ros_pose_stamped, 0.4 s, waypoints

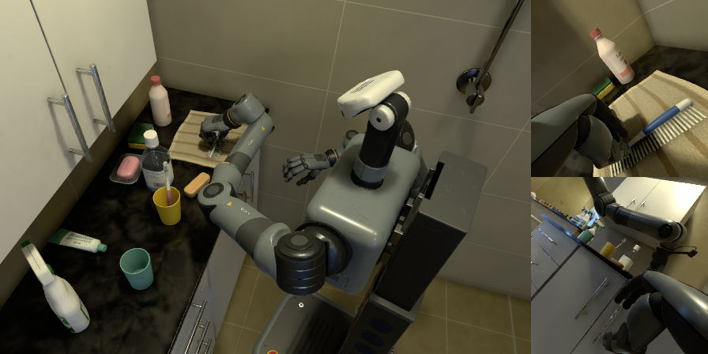R 322 -285 761, 47 48 -74, 52 53 67, 49, tips 17 14 123, 27 79 125, 6 80 125, -16 80 121. L 587 -191 890, 8 0 -100, -95 -29 -8, 7, tips 16 -33 124, 24 -56 125, 6 -56 124, -13 -42 56. Base. Camera -31 628 1893, 30 -58 -76, -86 -50 5
right_pose: {position: {x: 0.3216, y: -0.2851, z: 0.7613}, orientation: {x: 0.352, y: 0.863, z: 0.333, w: 0.139}}
right_gripper: {position: 0.0493}
right_thumb: {thumb_x: 0.0170, thumb_y: 0.0140, thumb_z: 0.1235}
right_index: {index_x: 0.0265, index_y: 0.0794, index_z: 0.1249}
right_middle: {middle_x: 0.0056, middle_y: 0.0803, middle_z: 0.1246}
right_ring: {ring_x: -0.0156, ring_y: 0.0803, ring_z: 0.1212}
left_pose: {position: {x: 0.5872, y: -0.1909, z: 0.8900}, orientation: {x: -0.803, y: 0.594, z: -0.032, w: 0.024}}
left_gripper: {position: 0.0070}
left_thumb: {thumb_x: 0.0164, thumb_y: -0.0329, thumb_z: 0.1236}
left_index: {index_x: 0.0243, index_y: -0.0564, index_z: 0.1247}
left_middle: {middle_x: 0.0056, middle_y: -0.0562, middle_z: 0.1243}
left_ring: {ring_x: -0.0135, ring_y: -0.0417, ring_z: 0.0564}
base: {forward: 0.0000, left: 0.0000, turn_left: 0.000}

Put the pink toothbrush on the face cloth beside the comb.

right_pose: {position: {x: 0.3215, y: -0.2849, z: 0.7613}, orientation: {x: 0.352, y: 0.864, z: 0.333, w: 0.139}}
right_gripper: {position: 0.0497}
right_thumb: {thumb_x: 0.0170, thumb_y: 0.0140, thumb_z: 0.1237}
right_index: {index_x: 0.0267, index_y: 0.0796, index_z: 0.1249}
right_ring: {ring_x: -0.0159, ring_y: 0.0806, ring_z: 0.1212}
left_pose: {position: {x: 0.5867, y: -0.1760, z: 0.9403}, orientation: {x: -0.781, y: 0.622, z: -0.009, w: 0.051}}
left_gripper: {position: 0.0509}
left_thumb: {thumb_x: 0.0164, thumb_y: -0.0102, thumb_z: 0.1237}
left_index: {index_x: 0.0271, index_y: -0.0812, index_z: 0.1248}
left_middle: {middle_x: 0.0056, middle_y: -0.0813, middle_z: 0.1243}
left_ring: {ring_x: -0.0133, ring_y: -0.0402, ring_z: 0.0649}
